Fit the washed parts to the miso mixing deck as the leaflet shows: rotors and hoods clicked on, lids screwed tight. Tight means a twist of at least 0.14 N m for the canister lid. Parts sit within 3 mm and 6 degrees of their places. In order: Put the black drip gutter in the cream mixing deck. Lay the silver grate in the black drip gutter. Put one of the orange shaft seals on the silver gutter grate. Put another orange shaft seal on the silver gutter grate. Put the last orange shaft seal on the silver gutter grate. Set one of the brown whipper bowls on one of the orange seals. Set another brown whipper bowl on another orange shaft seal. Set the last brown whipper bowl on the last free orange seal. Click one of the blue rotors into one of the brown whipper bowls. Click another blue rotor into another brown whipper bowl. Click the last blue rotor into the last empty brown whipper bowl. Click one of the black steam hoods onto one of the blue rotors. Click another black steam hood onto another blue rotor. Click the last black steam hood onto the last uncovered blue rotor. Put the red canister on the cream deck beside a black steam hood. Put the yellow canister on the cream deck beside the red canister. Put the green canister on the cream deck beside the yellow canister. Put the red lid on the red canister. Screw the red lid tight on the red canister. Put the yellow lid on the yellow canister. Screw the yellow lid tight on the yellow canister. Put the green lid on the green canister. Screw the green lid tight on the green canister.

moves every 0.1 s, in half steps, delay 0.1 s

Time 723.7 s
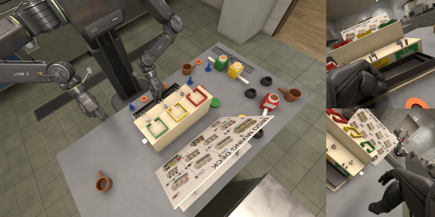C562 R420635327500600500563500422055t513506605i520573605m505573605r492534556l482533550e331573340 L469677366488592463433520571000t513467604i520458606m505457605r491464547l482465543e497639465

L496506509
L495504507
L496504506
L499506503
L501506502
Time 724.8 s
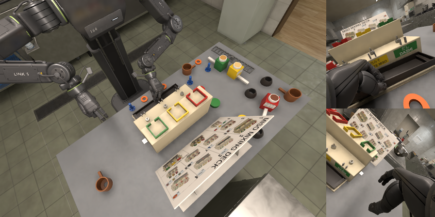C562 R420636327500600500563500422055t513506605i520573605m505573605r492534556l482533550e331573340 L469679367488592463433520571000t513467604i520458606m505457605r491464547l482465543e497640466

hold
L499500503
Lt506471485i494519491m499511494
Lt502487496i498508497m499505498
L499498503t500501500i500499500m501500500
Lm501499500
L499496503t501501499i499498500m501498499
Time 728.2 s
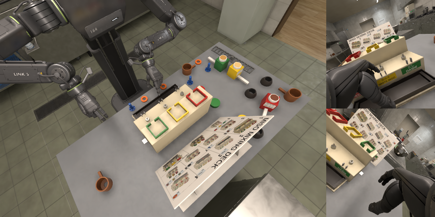C562 R420636327500600500563500422055t513506605i520573605m505573605r492534556l482533550e331573340 L470657368488592464433519572050t513503605i512418605m505464563r492466555l482467550e502635463

L613456569515498490500t500489500i500512500e567430567
L635454582519498488500t500489500i500513500e573412584
L646456590521496487500t500492500e566402597
L651462592522496487500t501492500i501507500m500500499e554400603
L652470594522496487500t500502500i500501500e539398606
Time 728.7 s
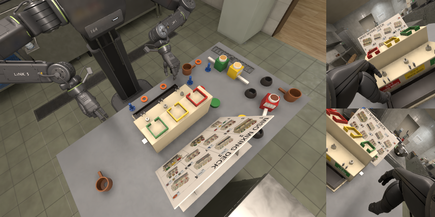C562 R420635327500600500563500422055t513506605i520573605m505573605r492534556l482533550e331573340 L495649383495597475433516572026t513488605i512435605m505464563r492466555l482467550e514622477

L655480595524498486500t500498500i500503500
L655490595524498486500t500497500
L655500595522498487500t500486498i501513498m500500499r500500499l500500499
L654512593522498487500t500499500i500501500m500500501r500500501l501500500
L654522593522498487500t499500500m500500501
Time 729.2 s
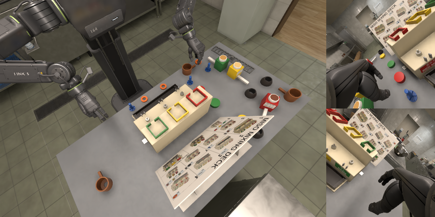C562 R420635327500600500563500422055t513506605i520573605m505573605r492534556l482533550e331572340 L527647403505599491433510573014t513480604i513443605m505464561r492466555l482467549e519602498

L651532592522498487500t500504501r500500501l500500501
L649540593521498485500t500501500
L647550592521498485500
L646558590521500485500
L642566588520500486500
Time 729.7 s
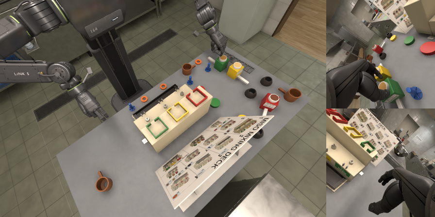C562 R420635327500600500563500422055t513506605i520573605m505573605r492534556l482533550e331572340 L559655422514599507433505574019t513483604i513439605m505464562r492466556l482467550e518594507

L635572582520500486500
L618572575518500487500
L589558558515500490500
L560542539510500493500
L530522521
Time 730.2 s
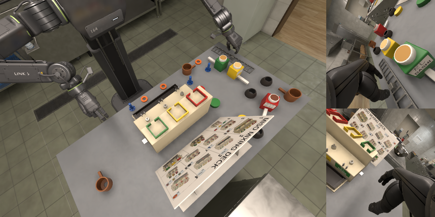C562 R420635327500600500563500422055t513506605i520573605m505573605r492534556l482533550e331572340 L584668438521596519433500575019t513483604i513439605m505464562r492466556l482467550e518598504

L511510508503500496500
hold
hold
hold
hold
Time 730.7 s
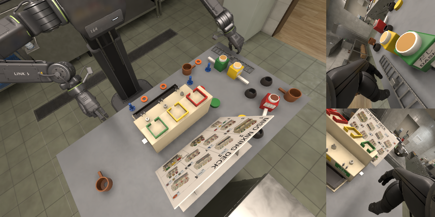C562 R420635327500600500563500422055t513506605i520573605m505573605r492534556l482533550e331572340 L587671440523595520433500575019t513483604i513439605m505464562r492466556l482467550e518600502

hold
L495498498
hold
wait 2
L499510498t500498500i500501500e505502488
L500522496t500495500i500505500
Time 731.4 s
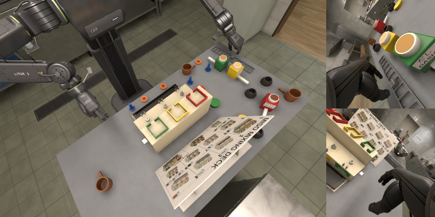C562 R420635327500600500563500422055t513506605i520573605m505573605r492534556l482533550e331572340 L587671439523595520433500575019t513483604i513439605m505464562r492466556l482467550e518600502

L502536495t500495500
L501544497t500495500i500505500
L499540498t500496500i500505500
L498532501t500496500i500505500
L498518501t500496500i500505500
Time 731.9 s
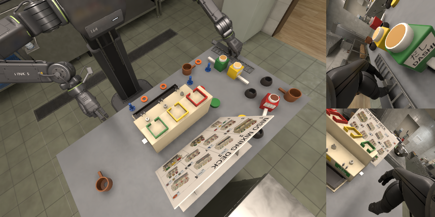C562 R420635327500600500563500422055t513506605i520573605m505573605r492534556l482533550e331573340 L587678438523595520433500575009t513476604i513445605m505464562r492466556l482467550e519603499

Lt500498500i501505500
Lt500497499i500503499r500500499
Lt501493498i501507498m500500498r500500498l501500499
Lt501488496i501511496m500500497r500500497l501500498
Li502511496
Lt501487496i502512496m500500497r500500497l501500498
Lt501488497m500500497l501500498
Lr500500498
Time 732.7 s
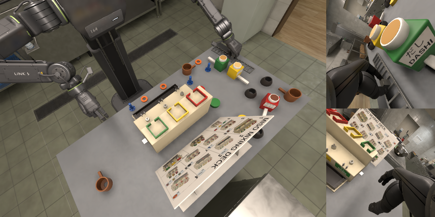C562 R420635327500600500563500422055t513506605i520573605m505573605r492534556l482533550e331573340 L587680438523595520433500575006t513474604i513449605m505463559r492467552l483467548e518604498

Lm500500497r500500498l500500498
hold
Lm500500497r500500498l500500498
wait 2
L498480501m500499498r500499498l500499499
L498456501
L496422500502502499500
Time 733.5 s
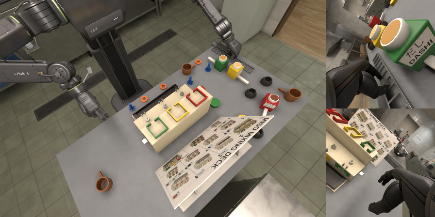C562 R420635327500600500563500422055t513506605i520573605m505573605r492534556l482533550e331573340 L587680438523595520433500575006t513474604i513448605m506463554r492467549l482467544e518604498

L486394498500504500500
L463376494502512499500r500499499l500499499
L437368485502520499500
L405374476502532499500
L381380468502538499500
